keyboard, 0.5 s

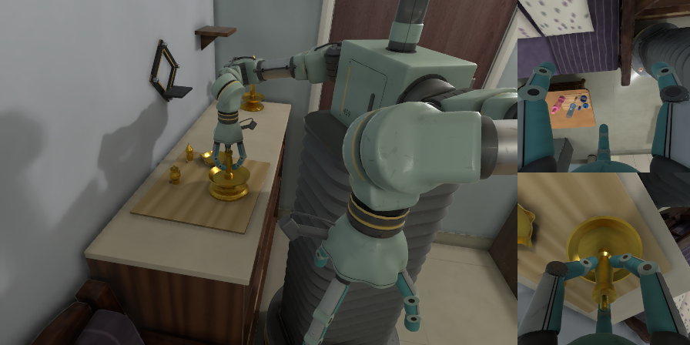R -72 520 865, 0 100 0, 11 0 -99, 20, tips 0 -18 145, 17 8 144, -15 10 145. L 134 372 265, 0 100 0, -27 0 96, 142, tips 0 82 147, 71 -41 147, -71 -41 147. Base. Camera 624, 2 53 85, 100 -5 0

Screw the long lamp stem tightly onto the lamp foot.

R> e2 z7
